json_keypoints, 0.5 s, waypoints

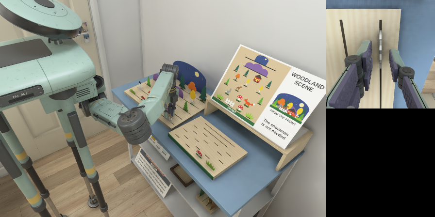R 551 -146 66, 0 0 -100, -100 -8 0, 24. Base. Camera 3 -839 824, 46 62 -63, 81 -59 1
{"arm": {"points": [551.3, -146.2, 185.5, 572.9, -144.2, 65.4, 529.0, -147.8, 65.6]}, "base": [0.0, 0.0, 0.000]}

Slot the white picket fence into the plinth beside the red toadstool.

{"arm": {"points": [551.5, -146.4, 158.6, 573.2, -144.5, 38.6, 529.3, -148.0, 38.7]}, "base": [-0.1, 0.0, 0.000]}
